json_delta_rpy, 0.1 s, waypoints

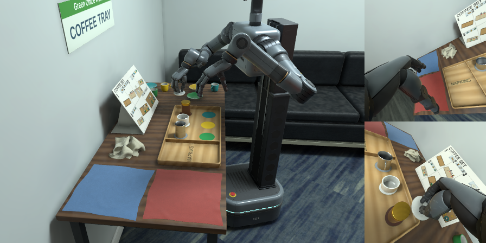R 452 -101 162, 0 -1 -100, 94 34 0, 8, tips 17 33 123, 24 55 124, 6 60 124, -14 43 56. L 416 441 381, 0 0 -100, -100 0 0, 96, tips 17 13 122, 29 -106 123, 6 -107 125, -18 -107 121. Base. Camera 759 1527 868, -17 -86 -49, -98 20 -2

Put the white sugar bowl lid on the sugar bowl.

{"right": {"position": {"x": 5.8, "y": 82.9, "z": 1.1}, "rotation": {"roll": 0.2, "pitch": -0.1, "yaw": 3.3}, "grip": 0.00, "thumb": {"thumb_x": 1.0, "thumb_y": 10.0, "thumb_z": -2.9}, "index": {"index_x": 0.0, "index_y": -5.2, "index_z": -1.8}, "middle": {"middle_x": 0.0, "middle_y": -5.2, "middle_z": -2.0}, "ring": {"ring_x": 0.1, "ring_y": 0.1, "ring_z": 0.0}}, "left": {"position": {"x": 0.0, "y": 0.2, "z": -0.1}, "rotation": {"roll": -0.1, "pitch": 0.0, "yaw": 0.0}}, "base": {"forward": 0.0, "left": 0.0, "turn_left": -0.1}}
